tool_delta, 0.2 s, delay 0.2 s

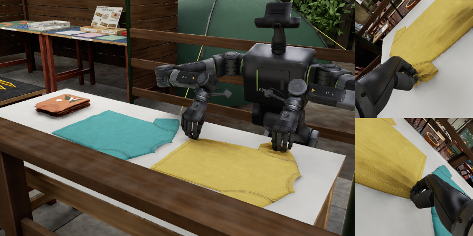R 80 583 1297, 1 100 1, -54 1 -84, 0, tips 17 47 121, 20 60 126, 4 53 124, -12 52 122, -28 54 109. L 376 578 1195, 0 100 1, 55 -1 83, 0, tips 17 -46 121, 22 -58 127, 3 -52 124, -12 -49 122, -27 -51 110. Base. Camera 600, 0 36 93, 100 -1 0

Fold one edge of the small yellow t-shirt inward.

R499505490505500500500t503527484i499475490m501492496r500500500l500499500 L500487471496500500500t503471483i498526489m501507496r500500500l500500500 B500500500
